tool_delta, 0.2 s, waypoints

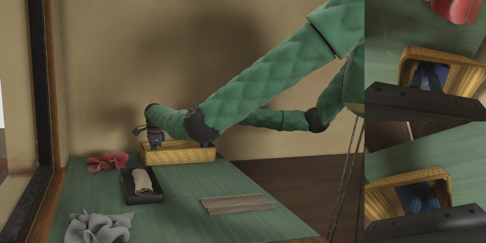R 101 438 1557, -5 100 8, 23 9 -97, 16. L -125 438 1510, -4 98 21, -23 -21 95, 16. Base. Camera 467, 0 18 98, 100 -1 0

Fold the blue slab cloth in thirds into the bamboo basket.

R499499500500500500504 L498501500500501500504 B500500500
